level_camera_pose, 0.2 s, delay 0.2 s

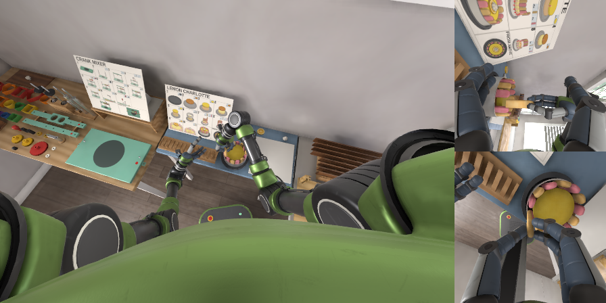R -9 762 366, 2 100 0, 91 -2 41, 6, tips 0 -12 144, 12 11 146, -12 11 146. L -146 781 402, 66 -1 75, -1 -100 0, 116, tips 0 67 146, 12 -66 147, -12 -65 147. Base. Camera 933, 0 91 42, 100 0 0
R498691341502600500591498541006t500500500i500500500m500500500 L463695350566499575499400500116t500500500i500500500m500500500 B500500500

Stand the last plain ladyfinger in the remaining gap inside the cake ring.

R498701341503600500590497543000t500511496i500492497m500492497
